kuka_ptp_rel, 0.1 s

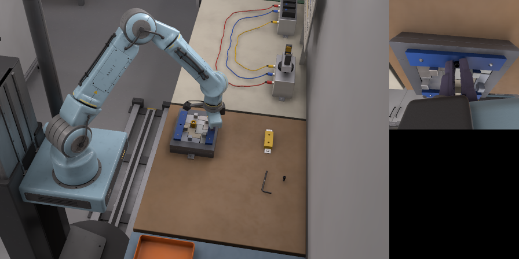R joints -54 41 -33 106 20 49 -28, 491 256 914, 0 0 -100, 29 -96 0, 8. Torso joints 530. Base. Camera 611 -1035 2163, -10 71 -70, 99 16 2

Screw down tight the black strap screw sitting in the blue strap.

PTP_REL {A1 -2.07, A2 1.32, A3 -3.35, A4 -0.23, A5 2.36, A6 1.84, A7 9.91}
GRIP(0.4)
